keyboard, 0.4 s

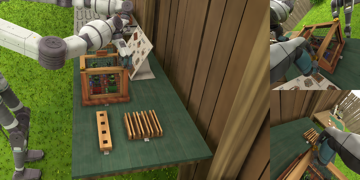R -36 692 1207, -1 100 1, 47 2 -88, 11, tips 23 35 132, 26 79 135, 9 56 78. L -100 692 1550, 1 100 -1, 43 1 90, 12, tips 25 -35 133, 26 -80 135, 9 -55 79. Base. Camera 939, 2 58 82, 100 -3 0

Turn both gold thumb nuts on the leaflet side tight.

R> d3 r2 s1 q34 l1 z9 thumb 1 -7 1 index 0 5 0 L> d2 r1 w3 q32 z7 thumb 0 5 0 index -1 -5 0
